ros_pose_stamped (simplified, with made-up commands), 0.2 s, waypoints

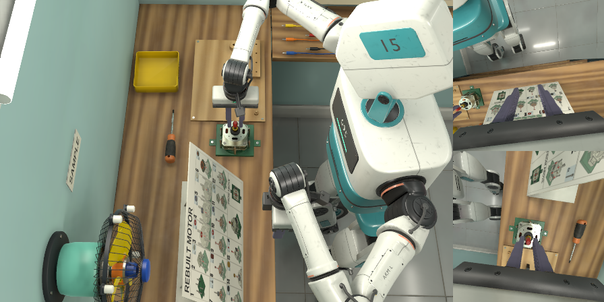R 385 -215 130, 0 0 -100, 99 -16 0, 23. L 339 177 283, 0 0 -100, 16 99 0, 51. Base. Camera 526 628 1578, -6 -46 -89, -99 14 -1
right_pose: {position: {x: 0.3849, y: -0.2149, z: 0.1296}, orientation: {x: -0.762, y: -0.648, z: 0.000, w: 0.001}}
right_gripper: {position: 0.0231}
left_pose: {position: {x: 0.3391, y: 0.1765, z: 0.2833}, orientation: {x: 0.082, y: 0.997, z: -0.001, w: 0.000}}
left_gripper: {position: 0.0508}
base: {forward: 0.0000, left: 0.0000, turn_left: 0.000}

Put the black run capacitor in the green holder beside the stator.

right_pose: {position: {x: 0.3849, y: -0.2251, z: 0.1684}, orientation: {x: -0.738, y: -0.675, z: 0.000, w: 0.001}}
right_gripper: {position: 0.0501}
left_pose: {position: {x: 0.3389, y: 0.1766, z: 0.2831}, orientation: {x: 0.082, y: 0.997, z: -0.001, w: 0.000}}
base: {forward: -0.0005, left: 0.0000, turn_left: 0.000}
